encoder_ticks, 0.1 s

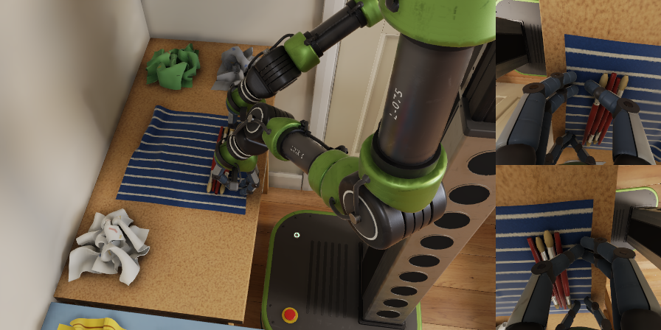R joints -30 -24 87 -36 -33 -124, 300 -133 777, 0 0 -100, -100 0 0, 0, tips 0 0 144, 12 12 146, -12 12 145. L joints -53 -13 79 -42 -49 -103, 299 18 778, -1 0 -100, 100 0 -1, 9, tips 0 18 145, 12 -11 147, -12 -6 147. Torso joints 803. Base. Camera 173 586 1697, 10 -56 -82, -99 -14 -3
1704,1779,3039,1636,1672,633,0,0,0,144,12,12,146,-12,12,145,1441,1902,2953,1565,1490,874,9,0,18,145,12,-11,147,-12,-6,147,803,0,0,2048

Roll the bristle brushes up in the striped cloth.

1705,1780,3038,1634,1674,635,0,0,10,138,12,1,142,-12,2,142,1441,1904,2948,1561,1492,878,0,0,9,143,12,-3,145,-12,0,144,803,0,0,2048
